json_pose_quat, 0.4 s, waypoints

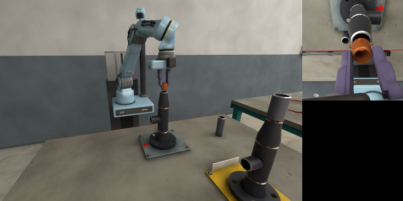R 646 113 299, 8 1 -100, 18 -98 0, 25. Base. Camera 1163 -113 406, -91 28 -32, 29 96 0
{"arm": {"position": [0.646, 0.113, 0.299], "rotation": [0.003, -0.995, -0.092, -0.040], "gripper": 0.025}, "base": [0.000, 0.000, 0.000]}

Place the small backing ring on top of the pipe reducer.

{"arm": {"position": [0.646, 0.113, 0.297], "rotation": [0.002, -0.995, -0.094, -0.040], "gripper": 0.000}, "base": [0.000, 0.001, 0.000]}
